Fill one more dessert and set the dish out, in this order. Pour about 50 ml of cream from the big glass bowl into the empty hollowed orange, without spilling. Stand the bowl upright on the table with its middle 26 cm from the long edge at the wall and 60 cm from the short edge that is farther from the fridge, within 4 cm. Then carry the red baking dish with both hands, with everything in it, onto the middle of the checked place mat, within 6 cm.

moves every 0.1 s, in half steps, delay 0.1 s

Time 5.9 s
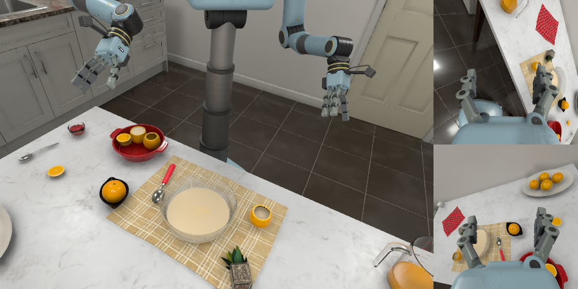C540 R427586404475550417416531544104e382546503 L604613423502573432425456450104e587587538

hold
R500498497
R500494490494500498500
R501486474485498497500
R501476457476496495500
R503464441467494494500
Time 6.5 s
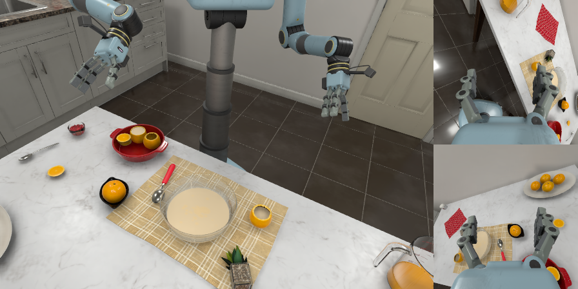C540 R427585402475546415416534543104e383547503 L604613422502573432425456451104e587587538

R505456430460492494500
R511450425455486495500
R520448423453480497500
R530452426454474499500
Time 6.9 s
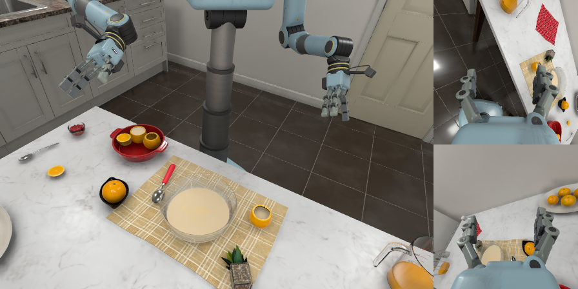C540 R428577388482524405416546527104e387553502 L604613422502573432425456450104e587587538

R540464430459470503500
R553484435467464509500
R566508441479460512500
R577538447491458516500
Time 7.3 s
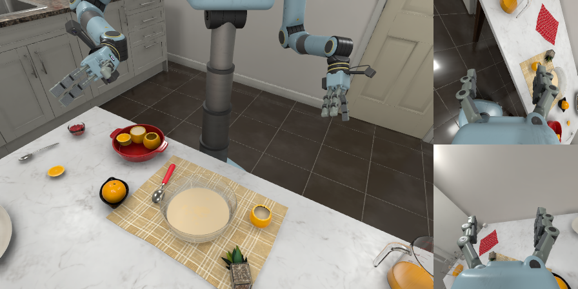C540 R435570374502497400413548497104e396563499 L604613422502573432425456450104e587587538

R582568453503456520500
R584598457518458523500
R581624464533462523500
R576642475543466523500
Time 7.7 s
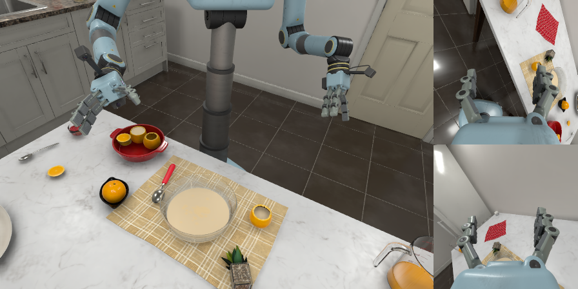C540 R451582364530499405412537472104e409573493 L604613422502573432425457450104e587587538

R564654486550470523500
R553654498554476524500
R543644508555482522500
R535630517554488521500
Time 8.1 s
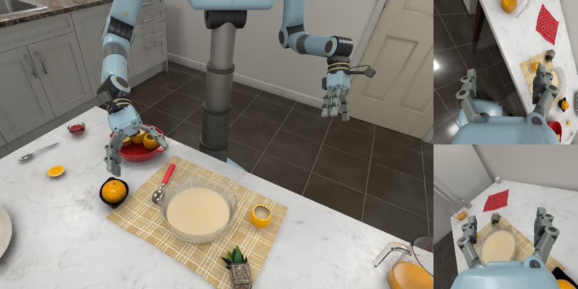C540 R464611360546532417413534465104e423579484 L604613422502573432425457450104e587587538

R527608521549492520500
R520588524542496517500
R514566522534498514500
R509546519525498510500
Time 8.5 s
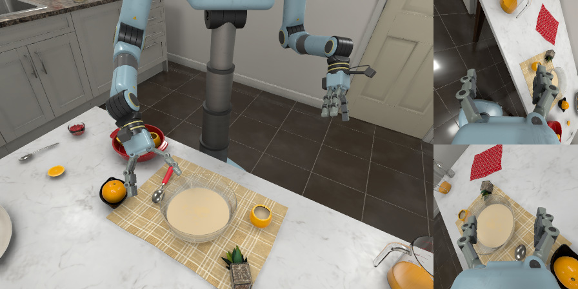C540 R470634364543563436410533471104e433581476 L604613422502573432425456450104e587587538

R504526512514498508500
R501510506507500505500
hold
hold
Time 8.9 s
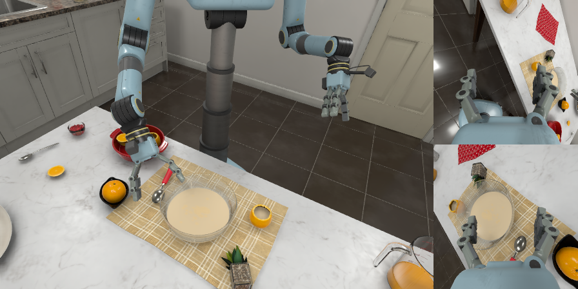C540 R471640366540573444408531474104e436581474 L604613422502573432425456450104e587587538

hold
R500498500500500500460
R500498500500500500460
R500498500500500500460
R500500500500500500460
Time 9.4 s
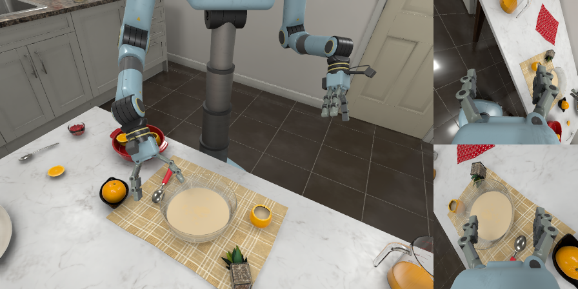C540 R471640366540573444408530475096e437581474 L604613422502573432425456451104e587587538

R500500500500500500462
hold
hold
hold
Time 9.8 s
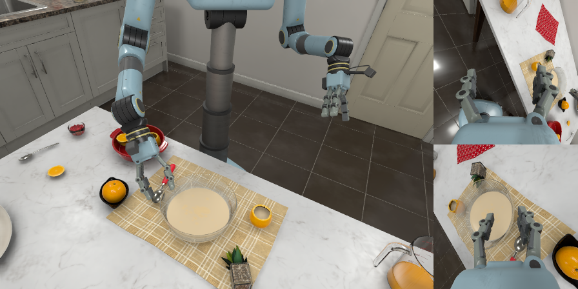C540 R471640366540573444408530475046e437581474 L604613422502573432425456451104e587587538

R500504500
R501516498
R505534493500500500496
R508552489
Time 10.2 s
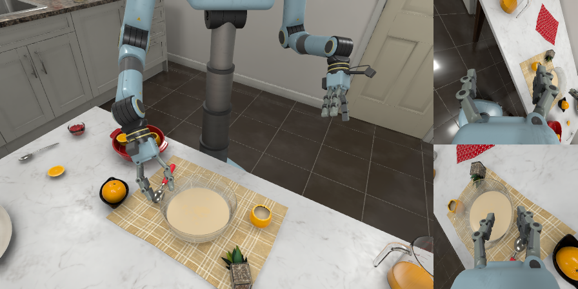C540 R471642366540573444408530475046e437581474 L604613422502573432425456451104e587587538

R510562483498500499492
R513562482
R513552482500500500494
R510536485
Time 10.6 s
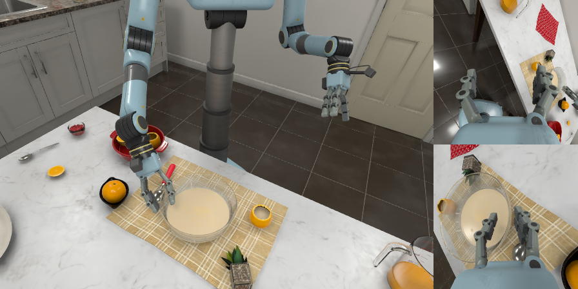C540 R473653363540572444409531474036e443580467 L604613422502573432425456450104e587587538

R507522490
R502510497
hold
hold
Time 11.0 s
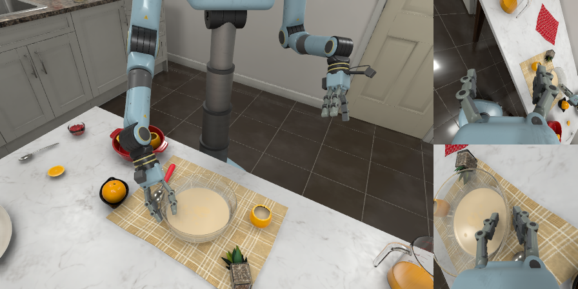C540 R474659361540573445409531474030e447578461 L604613422502573432425456450104e587587538

R500500500500500500470
hold
hold
hold
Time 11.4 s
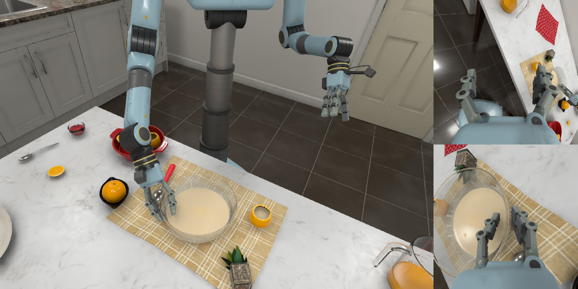C540 R474659361540573445408531474020e447578461 L604613422502573432425456450104e587587538

hold
hold
hold
hold
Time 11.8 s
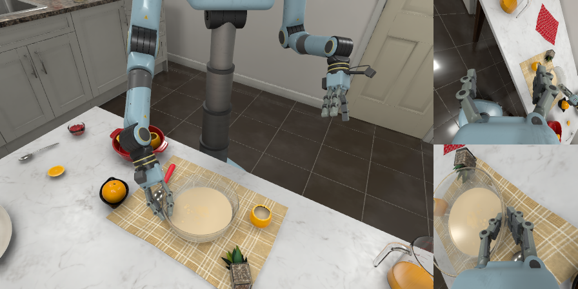C540 R474659361540573445408530474006e447578461 L604613422502573432425456450104e587587538

R500492500
R500486500501502496500
R500480500501502491500
R500468500501502488500
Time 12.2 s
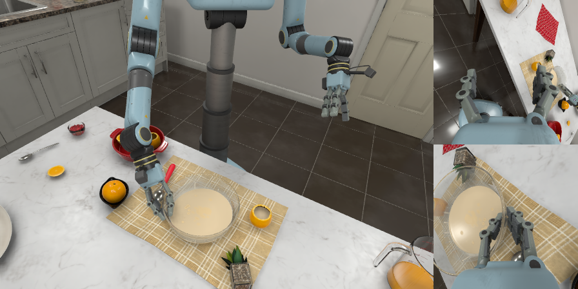C540 R474659361539574445408529474006e447578461 L604613422502573432425456450104e587587538

R500460503502500487500
R502450501
R502438504502500487500
R501444506
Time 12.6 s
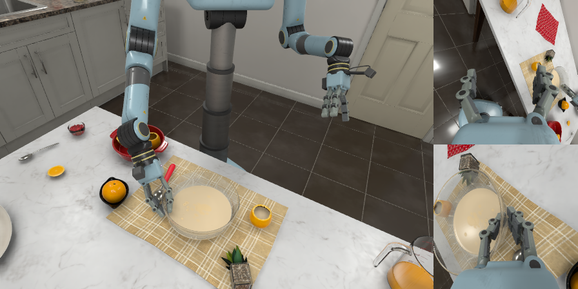C540 R474654361541573445409531474007e445579464 L604613422502573432425456450104e587587538

R502456504501500488500
R503470502
R502476501
hold
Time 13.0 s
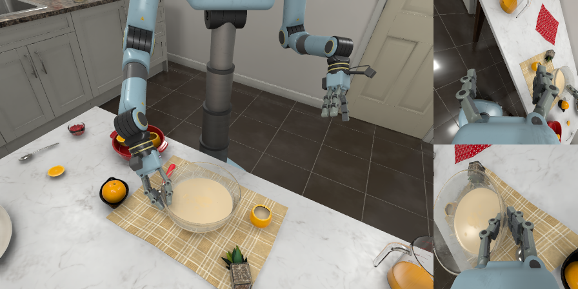C540 R474646361541573446409533475007e442580467 L604613422502573432425456450104e587587538

hold
hold
R502490504
hold
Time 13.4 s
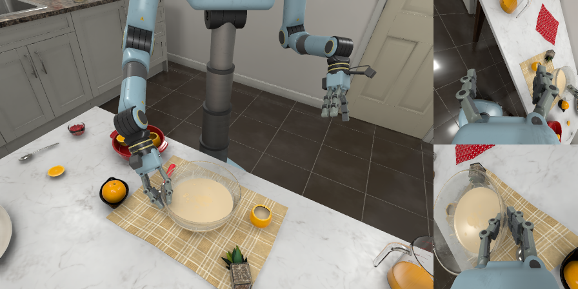C540 R474645361541573445409532475007e442580467 L604613422502573432425456450104e587587538

R498488506 L495494504500502500500
R493486510502498490500 L487486505500506503500
R484480516501494491500 L475478507499510504500
R479478519501492491500 L469470510501514506500
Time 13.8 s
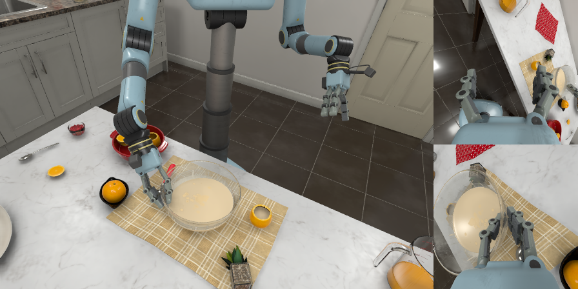C540 R473645361542573446409533474007e441580467 L603613422501574432424456452104e587587538

R471476524501490491500 L459466513503516507500
R464474526501488491500 L455460512503518507500
R457472533500484493500 L452458513501520508500
R451474539500482493500 L452458513501520508500
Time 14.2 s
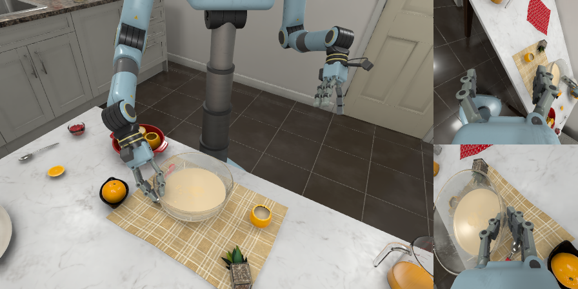C540 R468642365546573450411533467007e434579470 L596606424491574434422453459104e586587538

R444474544500480493500 L451458514501520508500
R438474547501480496500 L451458514501520508500
R433478550500478497500 L452458513501520508500
R433480553500476497500 L454458514503520510500
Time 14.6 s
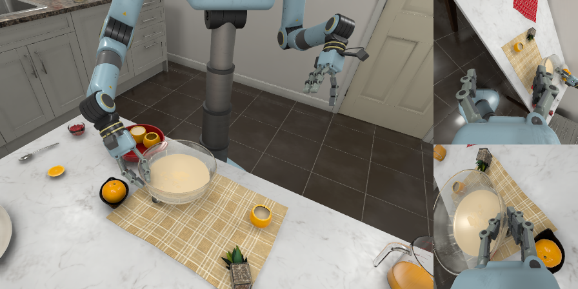C540 R457638373552573456417532455007e422576474 L586598426478574436419450469104e585587535

R433482553500476497500 L454458514503520510500
R436482553501476498500 L454460514503520507500
R436484553500478500500 L453458511501520508500
R439484552499478502500 L452458513501520508500
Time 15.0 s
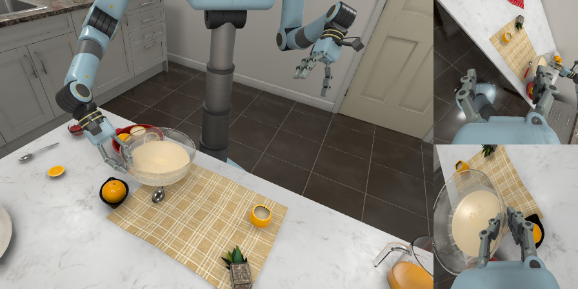C540 R444635383557574465425528440007e409570478 L577589428466573441419446480104e582587530

R441486549498480503500 L454458514503520510500
R445486547498480506500 L455460515504520508500
R450486543497482508500 L459462513503518507500
R454486541496482509500 L463466511500516507500
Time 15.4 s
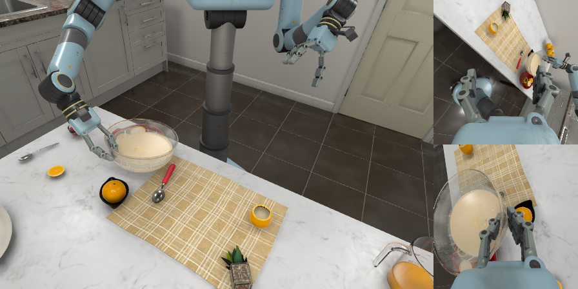C540 R433634392557577470434520428007e398563483 L567581431454572448420441490104e578587523

R461486538496484509500 L471474509501514506500
R465486536497486508500 L481482506502510504500
R470486533498488506500 L490490503
R472488529500490507500
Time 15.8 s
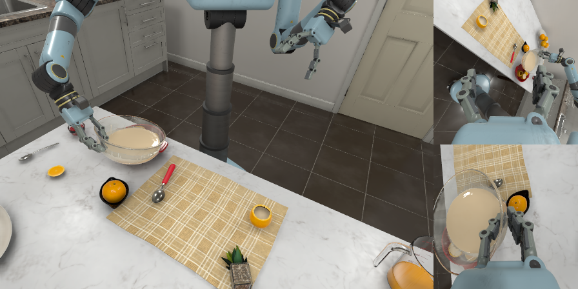C540 R424632399552580470442508419007e390555488 L561576432447571453421439497104e574587518

R474488526501490506500 L500498503
R479488522502492504500
R485490518502494501500
R491490513503496500500
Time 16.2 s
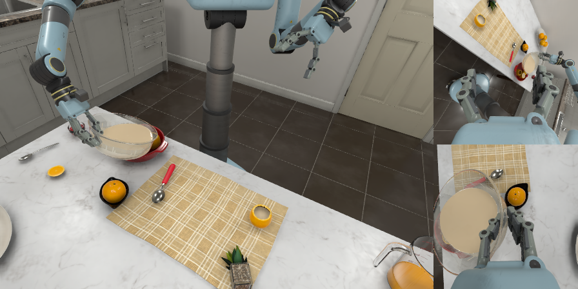C540 R419631403548583470447499415007e385548491 L560575432446570454421438497104e573586517

hold
R498490506509498494500
R501492506509500494500
hold
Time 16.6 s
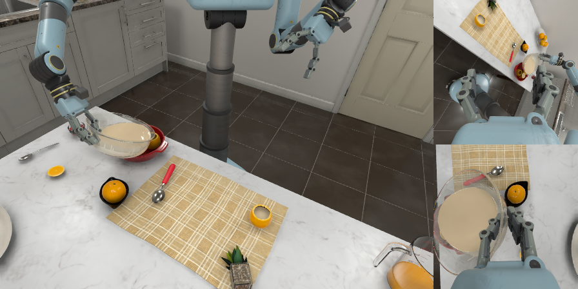C540 R418631405547583470449497414007e383546491 L560575432446570454421438497104e573586517

hold
R499492504509500494500
R500492503
L503498502
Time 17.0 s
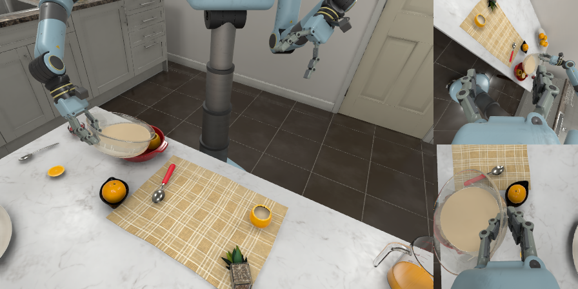C540 R418631405547583470449498414007e383546491 L560575432446570454421438497104e573586517

hold
R501490506509500494500
hold
hold
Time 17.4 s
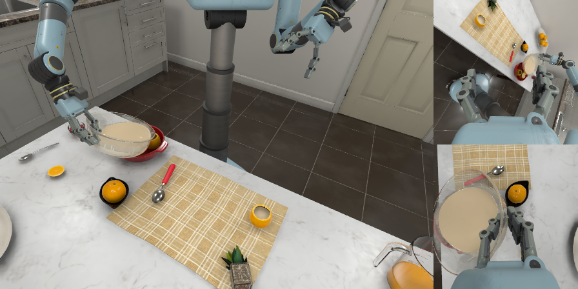C540 R418631405547583471449499414007e384546491 L560575432446570454421438497104e574586517

R500492503
hold
hold
hold
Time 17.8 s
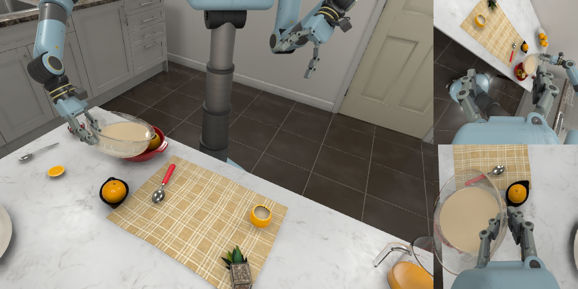C540 R418631405547583471449499414007e384547491 L560575432446570454421438497104e574586517

hold
hold
hold
hold
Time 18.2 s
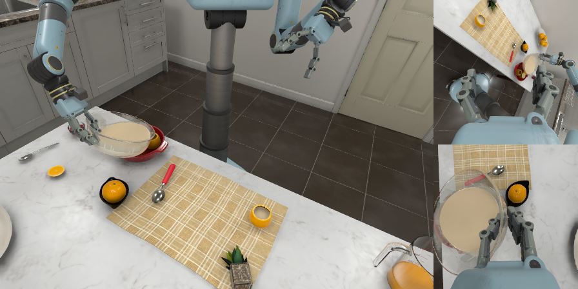C540 R418631405547583471449499414007e384547491 L560575432446570454421438497104e574586517

hold
hold
hold
hold
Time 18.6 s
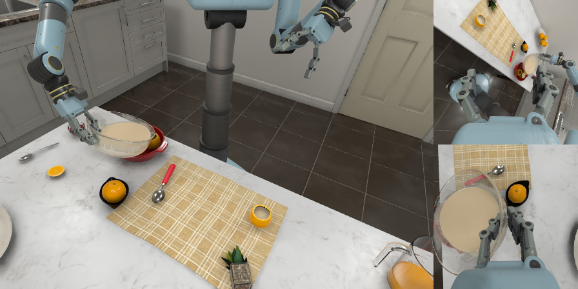C540 R418631405547583472449499414007e384547491 L560575432446570454421438497104e574586517

hold
R501490506
R503490507
R504490508505500496500
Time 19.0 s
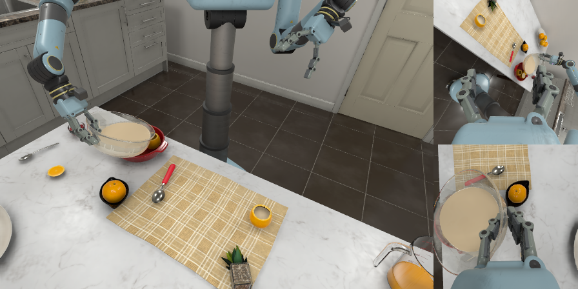C540 R418631405547583471449499414007e384546491 L560575432446570454421438497104e574586517

R504490508
R506490509505500496500
R505490511
R506490509505500496500
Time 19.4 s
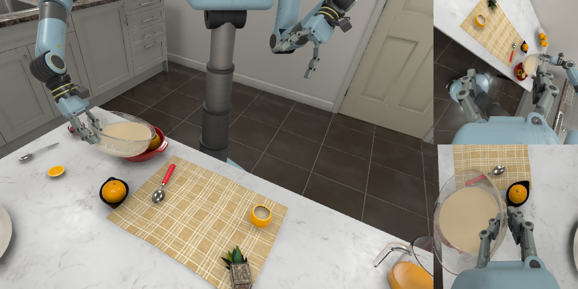C540 R419631406547583470449498414007e383545491 L560575432446570454421438497104e574586517

R505488511504500498500
R506488512
R506490512507500497500
R508490510505500496500
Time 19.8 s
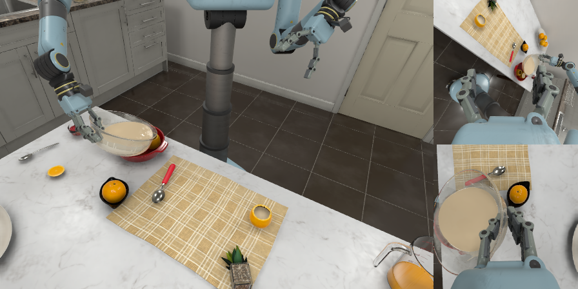C540 R420630407546583469449496414007e381543492 L560575432446570454421438497104e574586517

R508490510504500498500
R505490511
R504490508
R504490508505500496500
